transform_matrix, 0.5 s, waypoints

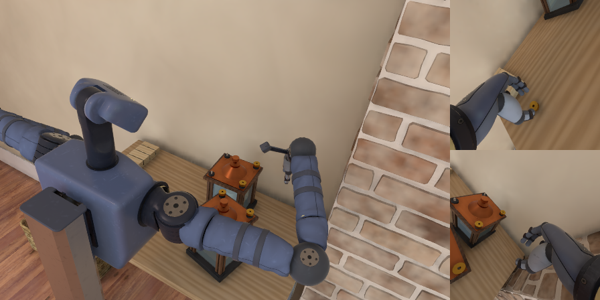R 477 -365 1203, 5 2 -100, 94 34 6, 37, tips 15 21 125, 23 72 125, 6 73 125, -10 40 66, -21 39 59. L 391 372 896, 5 -3 -100, -88 48 -6, 40, tips 15 -19 124, 23 -75 125, 6 -75 125, -10 -40 66, -22 -39 60. Base. Camera -450 -606 1994, 71 36 -61, 51 -86 7
right matrix: -0.339 0.939 0.053 0.477 0.941 0.339 0.019 -0.365 0.000 0.057 -0.998 1.203; gripper: 0.037; thumb: 0.015 0.021 0.125; index: 0.023 0.072 0.125; middle: 0.006 0.073 0.125; ring: -0.010 0.040 0.066; little: -0.021 0.039 0.059
left matrix: -0.481 -0.875 0.054 0.391 -0.877 0.480 -0.034 0.372 0.004 -0.064 -0.998 0.896; gripper: 0.040; thumb: 0.015 -0.019 0.124; index: 0.023 -0.075 0.125; middle: 0.006 -0.075 0.125; ring: -0.010 -0.040 0.066; little: -0.022 -0.039 0.060
base: 0.000 0.000 0.000

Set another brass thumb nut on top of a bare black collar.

right matrix: -0.339 0.939 0.053 0.476 0.941 0.338 0.020 -0.365 0.000 0.057 -0.998 1.203; thumb: 0.015 0.020 0.125; index: 0.023 0.073 0.125
left matrix: -0.477 -0.878 0.046 0.388 -0.879 0.476 -0.023 0.379 -0.001 -0.052 -0.999 0.887; gripper: 0.041; index: 0.023 -0.074 0.125; middle: 0.006 -0.074 0.125; little: -0.021 -0.039 0.059
